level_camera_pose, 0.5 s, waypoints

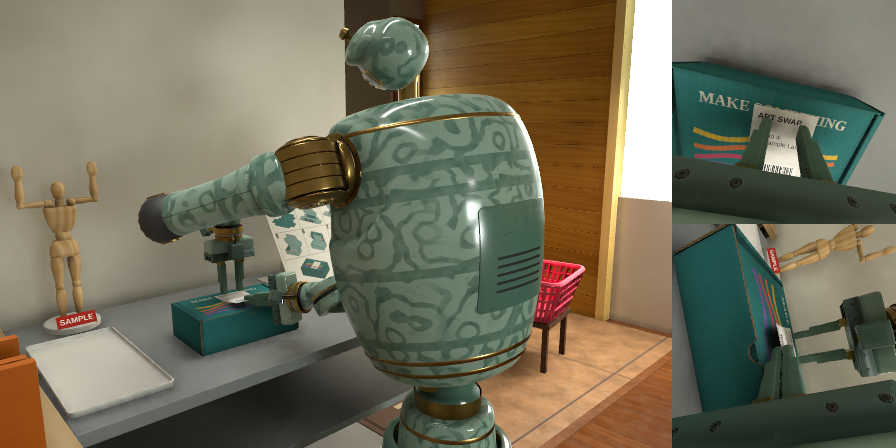R -203 397 1215, -86 18 47, -12 -98 15, 0. L -261 388 1288, 0 100 1, 79 -1 61, 30. Base. Camera 1209, 0 18 98, 100 2 0
R449599554414518547488402515000 L435597572500600501579499561030 B500500500

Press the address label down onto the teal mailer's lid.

R449599554414517547488402515010 L435601572500600501579499561030
